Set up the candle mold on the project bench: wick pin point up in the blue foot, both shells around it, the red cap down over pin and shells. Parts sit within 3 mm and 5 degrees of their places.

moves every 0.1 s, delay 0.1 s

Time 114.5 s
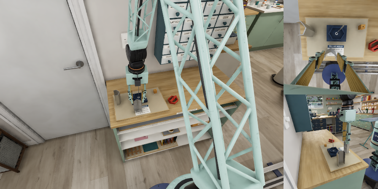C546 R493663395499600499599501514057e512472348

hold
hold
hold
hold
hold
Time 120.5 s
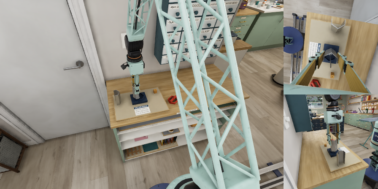C546 R489663422500600500471500596057e512482359

hold
hold
R501500500
R502501501
R503502501
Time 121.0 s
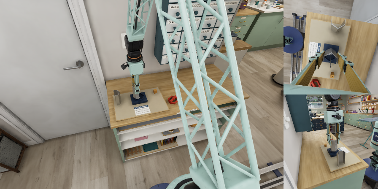C546 R489664422500600500471500596057e512482359

R502503501
R500504500
R500504500
R500504500
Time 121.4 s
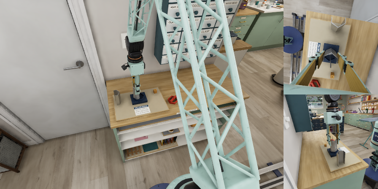C546 R490665422500600500471500596057e512483360

R500504500
R500505500
R500505500
R500503500
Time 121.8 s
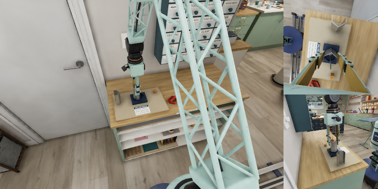C546 R490667422500600500471500596057e511484361

hold
hold
R500501500500500500517
hold
hold
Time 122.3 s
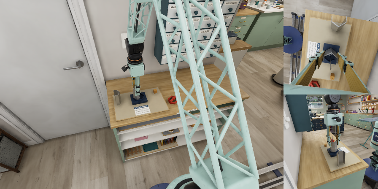C546 R490667422500600500471500596058e511484361

hold
hold
hold
R500499500
R500497500
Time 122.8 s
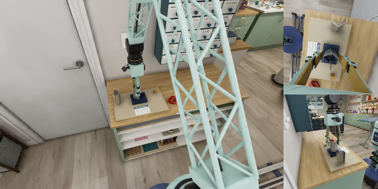C546 R490668422500600500471500596074e511484361

R500491500500500500506
R500482500
R497469499500499500500
R492455498
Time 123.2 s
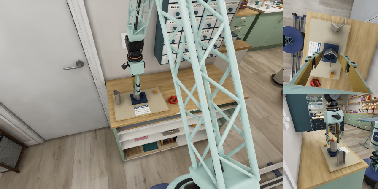C546 R489660422500600500471500596080e513479356

R482452496500498500500
R470461494500497500500
R457481492499497499500
R447501490499497499500
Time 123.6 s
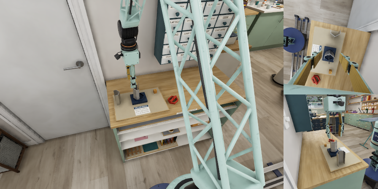C546 R477643419500600501467499594080e509472346

R445518490499497500500
R451528490499497501500
R464530493
R481527496500499502500
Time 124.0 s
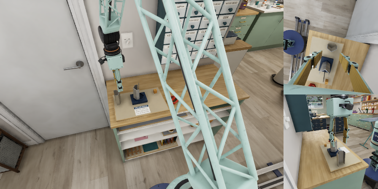C546 R457653415502600500464501593080e495479348

R493518498
R498508499500499502500
hold
R500500500
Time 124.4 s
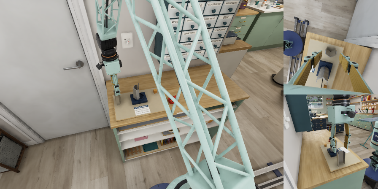C546 R455658415500600500463500593080e493482350

hold
hold
R500509500
R500519500
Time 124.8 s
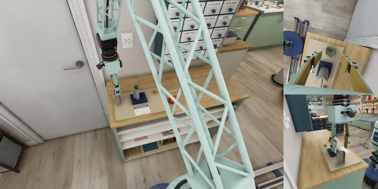C546 R455659415500600500463500593080e492483351

R500528500
R500530499
R500525500
R500517500
